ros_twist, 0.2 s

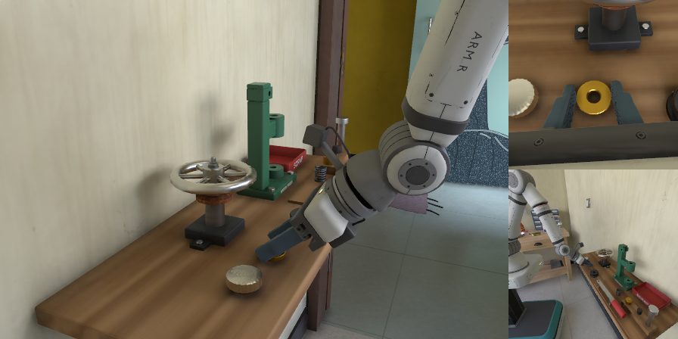R 590 -13 20, 69 31 -65, 41 -91 0, 41. Camera 214 382 314, 68 -66 -32, -69 -72 0

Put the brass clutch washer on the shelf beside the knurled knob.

twist: {linear: {x: 0.002, y: 0.000, z: -0.017}, angular: {x: 0.00, y: 0.00, z: 0.00}}
gripper: {position: 0.031}
